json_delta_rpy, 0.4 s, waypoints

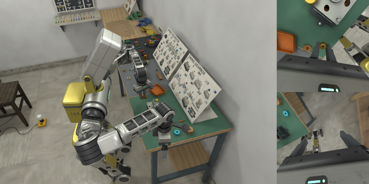R 379 -308 292, 0 0 -100, 0 -100 0, 110. L 295 198 104, 1 0 -100, -83 -56 -1, 21. Base. Camera 309 -805 1055, -3 74 -67, 100 0 -5

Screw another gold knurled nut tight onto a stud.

{"right": {"position": {"x": 0.1, "y": -0.1, "z": -0.1}}, "left": {"position": {"x": 8.2, "y": -24.6, "z": 34.0}, "rotation": {"roll": 0.1, "pitch": 0.3, "yaw": 29.1}, "grip": 0.00}}
